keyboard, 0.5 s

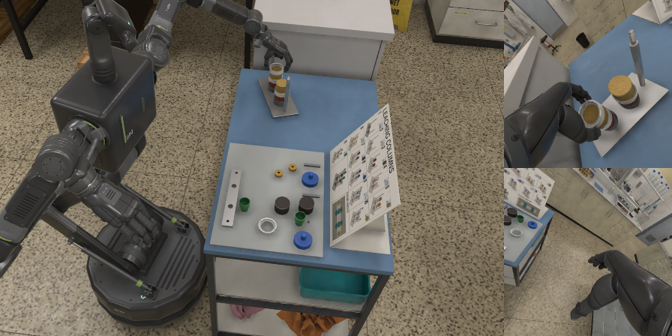R -239 856 563, 0 100 0, 95 0 -32, 96, tips 15 -12 123, 21 106 124, 4 106 125, -13 107 122, -28 104 102. L 140 1161 1538, -1 100 0, -100 -1 2, 59, tips 15 -10 125, 24 -85 126, 6 -84 125, -10 -42 56, -22 -42 51. Base. Camera 1283, 3 76 65, 100 -3 0

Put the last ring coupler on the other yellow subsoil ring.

L> a6 r23 s13 z10 thumb 0 4 0 index 0 -3 0 middle 0 -3 0 ring 0 2 6 little 1 4 6
